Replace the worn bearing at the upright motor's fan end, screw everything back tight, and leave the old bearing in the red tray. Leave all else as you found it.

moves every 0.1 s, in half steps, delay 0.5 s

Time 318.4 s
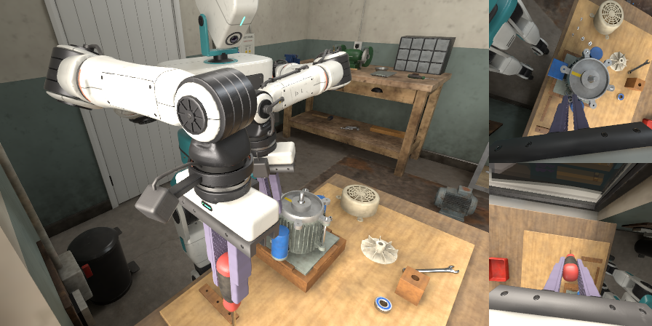C529 R495587319500600500429500571028e436522366 L517605384519598507598481493011e556534434

L502502501480394491500e493486503
L502502501480394491500
L502502501480394491500
L502502501480402493500e492480504
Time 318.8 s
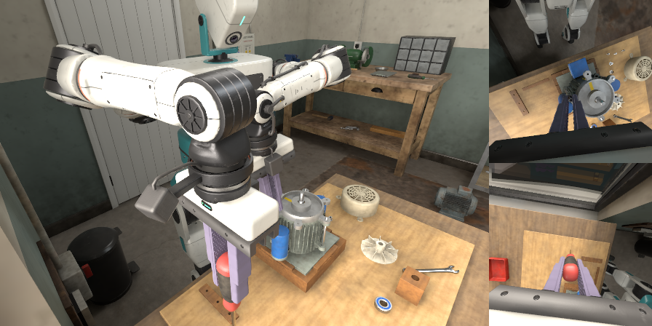C529 R495587319500600500429500571028e436522365 L517605384519598507570481569011e555532435

L502502501488440496500
L502502501497480498500
hold
hold
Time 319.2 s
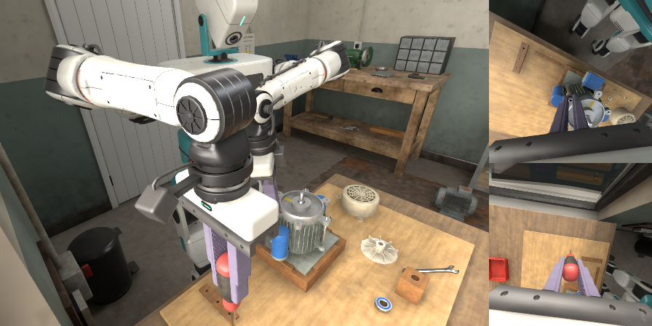C529 R495587319500600500429500571028e436522365 L518605384519598507496493600010e554529435

L502500501500500500508
hold
hold
hold
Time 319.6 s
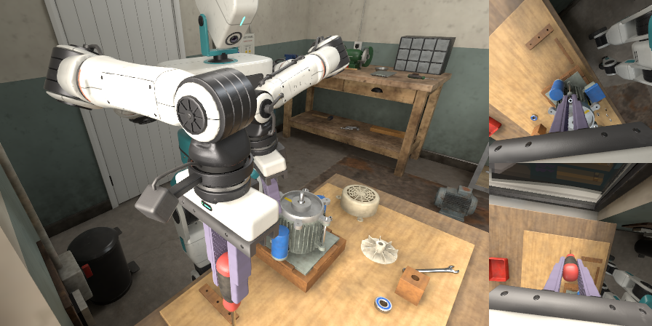C529 R495587319500600500429500571028e436522366 L518606384519598507470499595010e553527436

hold
hold
L498500499504524501500
L498500499514568505500
L500500500520598507500
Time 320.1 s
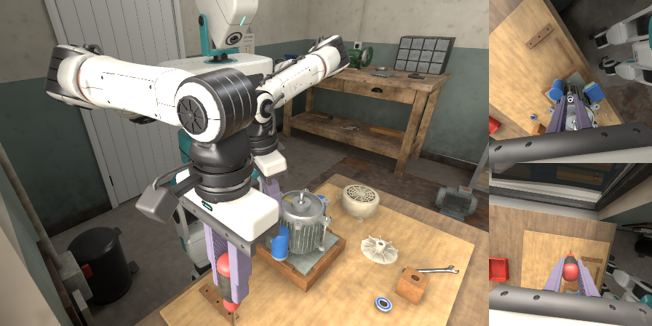C529 R495587319500600500429500571028e436522366 L518606385519598507469499595018e553527436

L500500500520604507500e507514497
L500502500520606507500
L500500500521606508500
L502500501521606508500e504510498
L500500500521606508500
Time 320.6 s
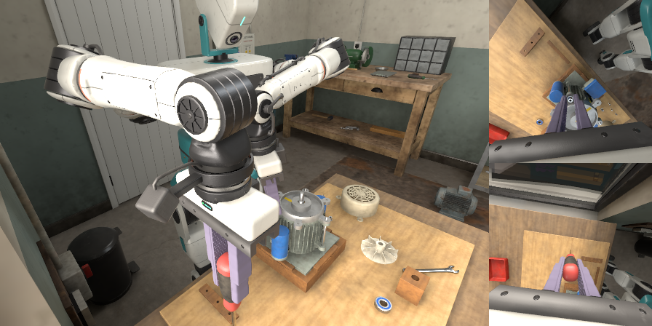C529 R495587319500600500429500571028e436522366 L518606384519598507503492600018e554529435

L500500500521606508500
L500500500521606508500e501508498
L500500500520606507500
L500500500520606507500
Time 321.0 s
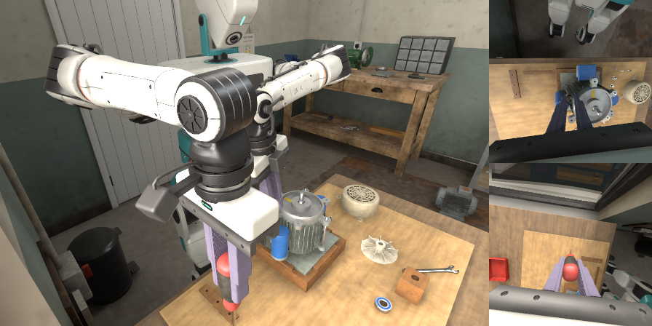C529 R495587319500600500429500571028e436522365 L518606384519598507574481564018e556532435

L500500500521606508500
L500500500521604508500e500508497
L500500500520604507500
L500500500520606507500
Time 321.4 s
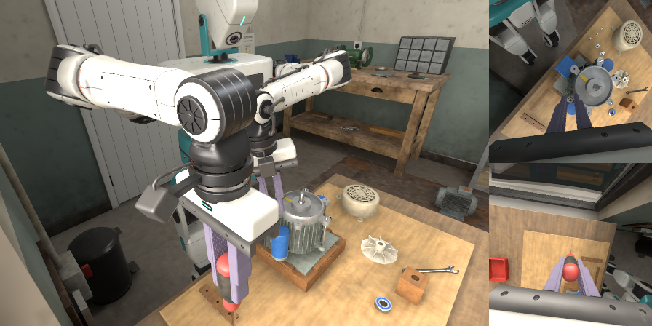C529 R495587319500600500429500571028e436522365 L518606384519598507597482487018e556535434

L500500500521606508500e502504501
L500500500521606508500
L500500500520606507500
L500500500520606507500
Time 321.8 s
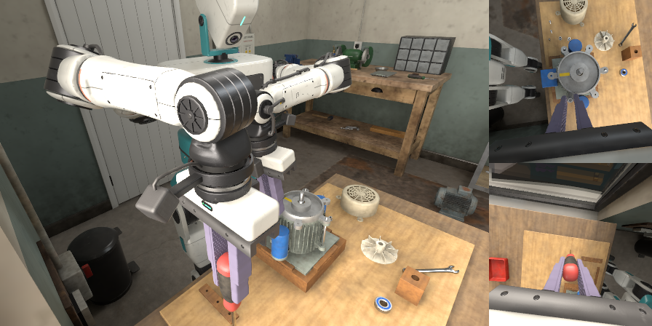C529 R495587319500600500429500571028e436522365 L518606384519598507558495418018e557537434

L500500500521606508500e502500501
L500500500521606508500
L500500500521606508500
L500502500521606508500
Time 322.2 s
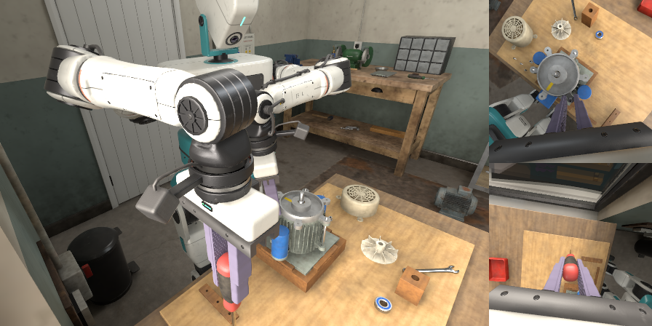C529 R495587319500600500429500571028e436522366 L518606384520598507480511403018e557539434

L500500500520606509500e501504498
L500500500520606509500
L500500500515582506491
L500500500508538503500
